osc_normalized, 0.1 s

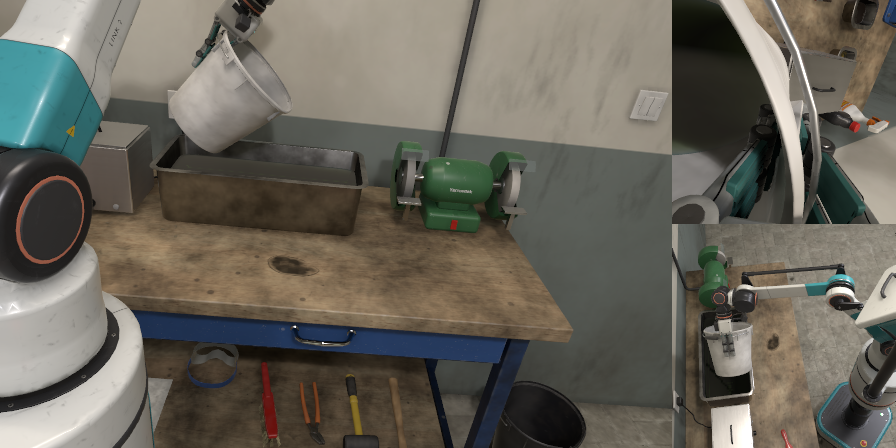R 582 502 391, -43 43 -79, -54 58 61, 6. Camera -55 -505 632, 66 58 -48, 69 -71 11

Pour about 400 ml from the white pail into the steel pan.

[0.030, 0.063, 0.001, 0.014, 0.015, 0.012, 1.00]
